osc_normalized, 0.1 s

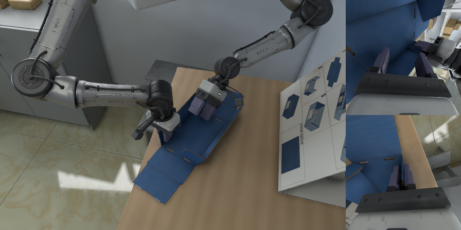R 394 -205 39, 4 2 -100, -88 -47 -5, 11. L 385 -70 64, 30 -73 -62, 2 -65 76, 63. Camera 870 -385 733, -59 26 -76, 44 90 -4

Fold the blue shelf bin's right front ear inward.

[0.001, 0.002, -0.008, 0.000, 0.000, 0.000, 1.00, 0.007, 0.050, 0.084, -0.006, 0.099, 0.147, -0.33]
